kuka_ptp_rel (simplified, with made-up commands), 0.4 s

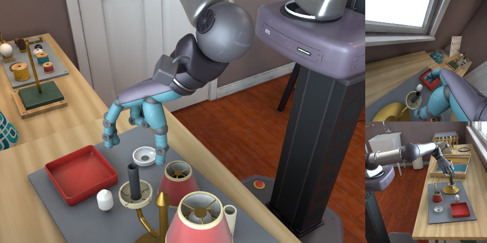R joints 21 77 80 100 66 -96 -39, 579 147 223, 22 13 -97, 52 -85 0, 78, tips 15 0 125, 24 94 126, 6 93 125, -10 40 66, -22 39 59. Torso joints 779. Base. Camera 732 566 608, -40 -69 -60, -87 50 0

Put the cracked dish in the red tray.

PTP_REL {A1 -1.64, A2 3.48, A3 -4.07, A4 -1.46, A5 -3.33, A6 2.56, A7 2.83}
GRIP(78.1)
